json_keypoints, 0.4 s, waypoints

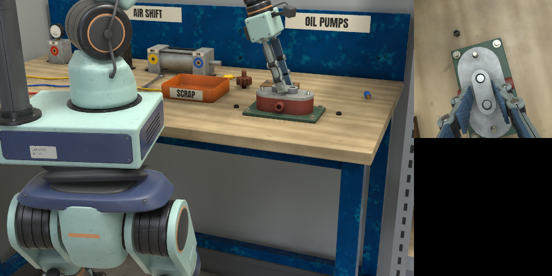R 384 -351 80, -8 -33 -94, -96 27 -1, 36. Camera -1048 -367 487, 92 14 -36, 14 -99 -2
{"arm": {"points": [394.5, -311.8, 193.4, 411.3, -358.3, 80.5, 357.5, -343.4, 80.2]}}

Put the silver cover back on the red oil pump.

{"arm": {"points": [393.1, -321.6, 210.1, 410.5, -366.4, 96.6, 356.5, -351.0, 96.1]}}
